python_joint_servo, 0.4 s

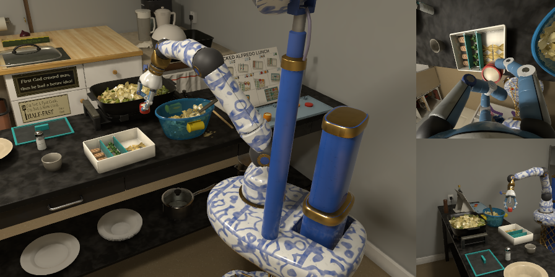R joints -24 34 -47 80 48 66 113, 647 3 1053, 34 24 -91, -74 -53 -41, 43, tips 0 29 103, 25 14 147, -27 15 148. Torso joints 495. Base. Camera -423 931 1690, 53 -68 -50, -78 -63 2
arm.servo_j([-0.415, 0.591, -0.825, 1.389, 0.832, 1.151, 1.980])
arm.gripper.move(0.043)
arm.move_thumb(0.000, 0.029, 0.103)
arm.move_index(0.025, 0.014, 0.147)
arm.move_middle(-0.027, 0.015, 0.148)
torso.move(0.495)
base.move(0.000, 0.000, 0.000)

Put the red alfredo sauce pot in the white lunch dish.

arm.servo_j([-0.412, 0.589, -0.821, 1.393, 0.838, 1.150, 1.976])
arm.gripper.move(0.028)
arm.move_thumb(0.000, 0.028, 0.103)
arm.move_index(0.018, 0.013, 0.145)
arm.move_middle(-0.020, 0.014, 0.146)
base.move(0.001, 0.006, 0.013)
